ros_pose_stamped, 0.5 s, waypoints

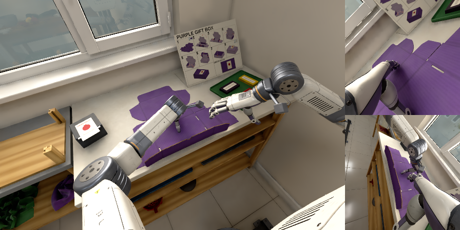R 432 -163 968, 1 1 -100, 66 75 2, 96, tips 15 -37 106, 21 130 107, 4 131 108, -12 131 104, -31 125 83. L 644 -18 857, 4 -1 -100, -96 26 -4, 96, tips 13 26 114, 21 -122 114, 4 -122 115, -13 -123 112, -28 -118 92. Base. Camera 157 180 1440, 65 -24 -72, -43 -90 -9
right_pose: {position: {x: 0.4320, y: -0.1634, z: 0.9683}, orientation: {x: 0.350, y: 0.937, z: 0.007, w: 0.004}}
right_gripper: {position: 0.0960}
right_thumb: {thumb_x: 0.0147, thumb_y: -0.0365, thumb_z: 0.1061}
right_index: {index_x: 0.0211, index_y: 0.1297, index_z: 0.1070}
right_middle: {middle_x: 0.0043, middle_y: 0.1306, middle_z: 0.1079}
right_ring: {ring_x: -0.0122, ring_y: 0.1310, ring_z: 0.1044}
right_little: {little_x: -0.0307, little_y: 0.1250, little_z: 0.0833}
left_pose: {position: {x: 0.6438, y: -0.0176, z: 0.8569}, orientation: {x: -0.606, y: 0.795, z: -0.016, w: 0.013}}
left_gripper: {position: 0.0960}
left_thumb: {thumb_x: 0.0133, thumb_y: 0.0262, thumb_z: 0.1143}
left_index: {index_x: 0.0210, index_y: -0.1215, index_z: 0.1145}
left_middle: {middle_x: 0.0038, middle_y: -0.1218, middle_z: 0.1153}
left_ring: {ring_x: -0.0126, ring_y: -0.1227, ring_z: 0.1116}
left_little: {little_x: -0.0284, little_y: -0.1179, little_z: 0.0916}
base: {forward: 0.0000, left: 0.0000, turn_left: 0.000}

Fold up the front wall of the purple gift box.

right_pose: {position: {x: 0.4491, y: -0.2516, z: 0.9574}, orientation: {x: 0.224, y: 0.974, z: -0.018, w: 0.000}}
right_thumb: {thumb_x: 0.0148, thumb_y: -0.0366, thumb_z: 0.1060}
right_index: {index_x: 0.0210, index_y: 0.1294, index_z: 0.1074}
right_middle: {middle_x: 0.0039, middle_y: 0.1312, middle_z: 0.1072}
right_ring: {ring_x: -0.0122, ring_y: 0.1313, ring_z: 0.1044}
right_little: {little_x: -0.0304, little_y: 0.1251, little_z: 0.0832}
left_pose: {position: {x: 0.5871, y: -0.0167, z: 0.8619}, orientation: {x: -0.611, y: 0.791, z: -0.021, w: 0.014}}
left_thumb: {thumb_x: 0.0166, thumb_y: 0.0246, thumb_z: 0.1162}
left_index: {index_x: 0.0210, index_y: -0.1135, index_z: 0.1195}
left_middle: {middle_x: 0.0038, middle_y: -0.1158, middle_z: 0.1193}
left_ring: {ring_x: -0.0126, ring_y: -0.1167, ring_z: 0.1166}
left_little: {little_x: -0.0284, little_y: -0.1119, little_z: 0.0966}
base: {forward: 0.0000, left: -0.0004, turn_left: 0.000}
